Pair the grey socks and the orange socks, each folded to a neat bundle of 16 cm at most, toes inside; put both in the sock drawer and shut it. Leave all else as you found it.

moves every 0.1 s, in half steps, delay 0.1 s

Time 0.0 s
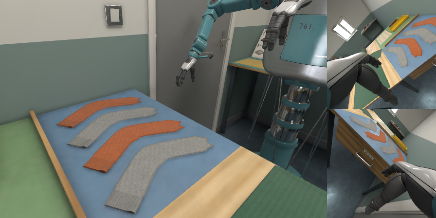C528 R535591502500600500426500433096t515488623i521606624m504606625e580494565 L585522398500600500575500567096t515512623i521394624m504394625e658478364

hold
R496496492t500506501i500494501m500494500 L505506498500502500500t500494501i500506501m500506500
R493488478500498500500t500511501i500489501m500488500 L514512492500504500500t500489501i500511501m500512500
R487478455500496500500t500511501i500488501m500488500 L529526485499508502500t500489501i500512501m500512500
R481466431500494500500t500512500i500489500m500488500 L543540478499512504500t500488500i500512500m500512500
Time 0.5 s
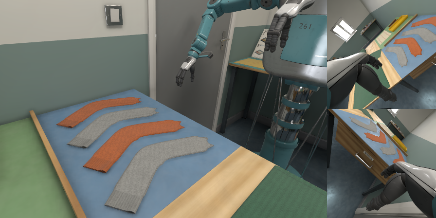C528 R533589499500600500426500433085t515496624i521596626m504598625e579495564 L587523397500600500576500565086t515504624i521404626m504403625e659479363

R477458414500492500500t500512500i500489500m500488500 L554550471499516504500t500488500i500511500m500512500
R473454407500492500500t500512500i500489500m500488500 L559552469497516503500t500488500i500510500m500512500
R473452402500492500500t500512500i500489500m500488500 L561554469497516503500t500488500i500511500m500512500
R471452401500490500500t500505500i500498500m500499500 L561554469499518504500t500495500i500503500m500501500e575524464
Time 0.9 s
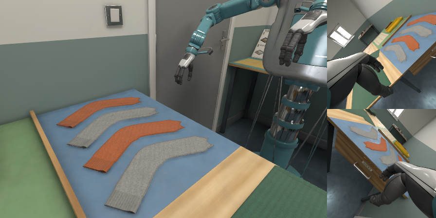C528 R528581481500600500430500429057t515511624i521582626m504583625e578504559 L599534391497600498583504556057t515489625i521417626m504418625e671485354

R471452401499490502500t501516498i500491499m500495499 L561556469499518502500t501483498i500510499m500504499
R473450402497492501500t500501500i500497500m500497500 L561556469499516502500t500499500i500503500m500503500
R473452407498492499500t500506499i500493499m500495499 L560554471497516503500t500494499i500506499m500505499
R474454411500492500500t499496500i500501500m500499500 L557550472497516503500t499505500i500498500m500502500
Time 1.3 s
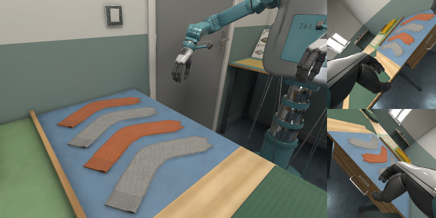C528 R523571461500600500435500424041t515520624i521575625m504577625e573517545 L611545384494600497589506545040t516479624i521425625m504423625e687490347

R478464428499494502500t500497500 L545542476499514502500
R483474449499496502500 L532530482499510502500
R489486472 L519516490
R495494490 L508506496500502500500
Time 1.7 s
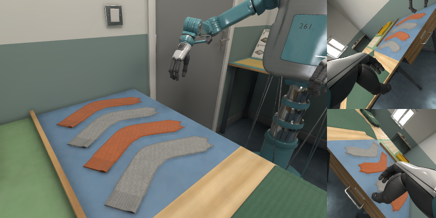C528 R519564447500600500438500422043t515518624i521576625m504576625e568521530 L620553380492600497592509537044t515483624i521424625m504424625e702495344

hold
hold
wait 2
B503499499
B511498498
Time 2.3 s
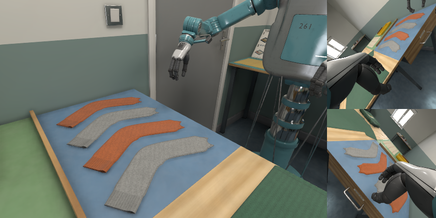C528 R518564446500600500438500422044t515517624i521576625m504576625e567521529 L621554380492600497593509537044t515483624i521424625m504424625e704495344

B522496496
L494502498 B534494493
B544493491
B551491490
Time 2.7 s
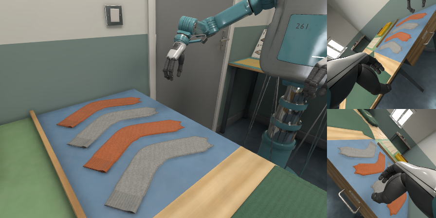C528 R511563444500600500437500423044t515517624i521576625m504576625e560521526 L612553376492600497593509536044t515483624i521424625m504424625e694495339

B557490488
B561489487
B563489487
B563488487
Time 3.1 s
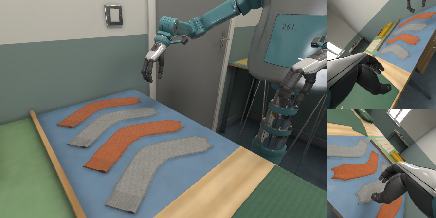C528 R488563437500600500434500425044t515517624i521576625m504576625e541521517 L587553365492600497594509532044t515483624i521424625m504424625e668495326

B562489487
B558490488
B552491489
B545492491
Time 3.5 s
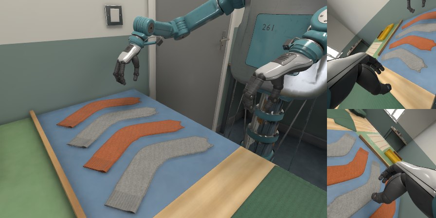C528 R463564430500600500431500427044t515517624i521576625m504576625e519521508 L558554354492600498596508528044t515483624i521424625m504424625e638495312

B536493493
B526495495
B515497497
hold
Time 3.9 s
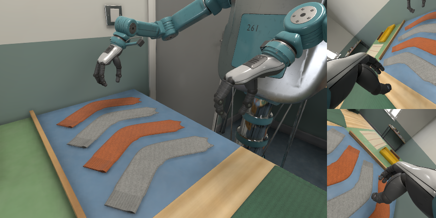C528 R447564426500600500429500429044t515517624i521576625m504576625e505521503 L541554348492600498596508526044t515483624i521424625m504424625e620495304

hold
hold
hold
hold
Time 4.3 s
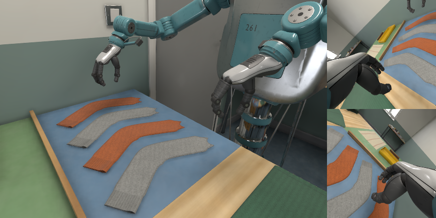C528 R447563426500600500429500429044t515517624i521576625m504576625e504521502 L540553348492600498596509526044t515483624i521424625m504424625e619495303

hold
hold
R500502500 L500502500
R500512500e500514498 L500512500e508538502
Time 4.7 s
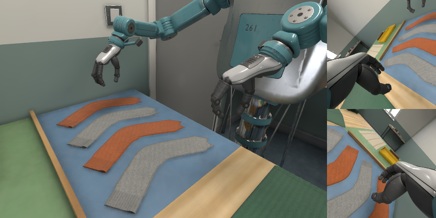C528 R446563426500600500429500429044t515517624i521576625m504576625e504521502 L540553348492600498596509526044t515483624i521424625m504424625e619495303

R500528500e500534498 L500526500e513576505
R500542500e500548498 L500542500e513596505
R498552500e500554498 L498552500500500500500e511600507
R500554500e500554498 L498554500e510596509
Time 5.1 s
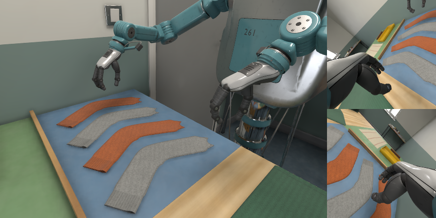C528 R446569426500600500429500429044t515517624i521576625m504576625e505527502 L540559348492600498596508526044t515483624i521424625m504424625e621508304

R500546498e498548500 L500548500e507582506
R500542498e496546499 L500544500500500500500e505574505
R500542500e496546501 L500542500e503570505
R500542500500500498500e496546501 L500540500e501572504
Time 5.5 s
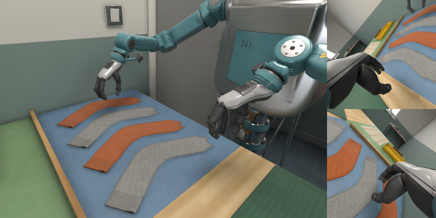C528 R446580426500600500429500429044t515517624i521576625m504576625e504538502 L540569348492600498596508526044t515483624i521424625m504424625e622526306

R500544502e496546501 L500542500e502578507
R500540500500500500500e497546503 L500542500e502580509
R500532500e495544503 L502534500e499578510
R500520500e495534503 L502522500e499568512
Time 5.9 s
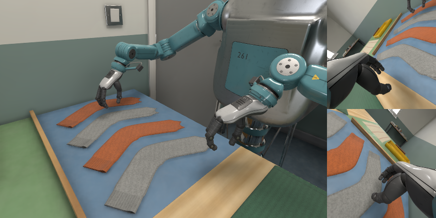C528 R446589426501600500429501429044t515517624i521576625m504576625e504548502 L540578348492600498596508526044t515483624i521424625m504424625e623542307

R500506500e498518501 L500508500e501544513
hold
hold
R500504500500500500500
